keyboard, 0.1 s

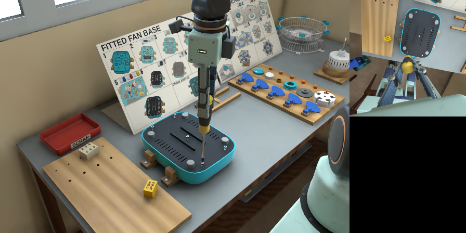R 66 433 636, 1 100 0, 35 -1 93, 31. Base. Camera 1469, -1 59 81, 100 1 0

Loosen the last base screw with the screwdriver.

> a1 e12 x9
